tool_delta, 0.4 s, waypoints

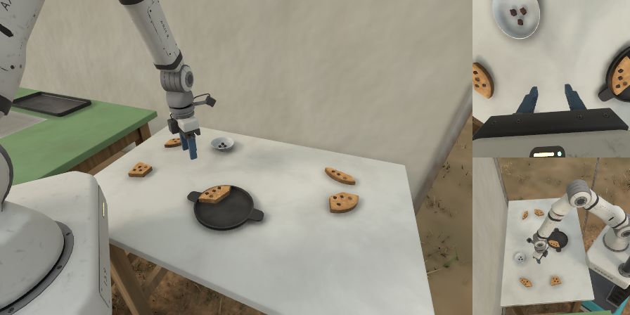R -159 404 649, 1 100 0, 52 0 -85, 53. Base. Camera 469, -2 56 83, 100 3 0

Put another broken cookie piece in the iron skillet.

R506339510500500524500 B500500500
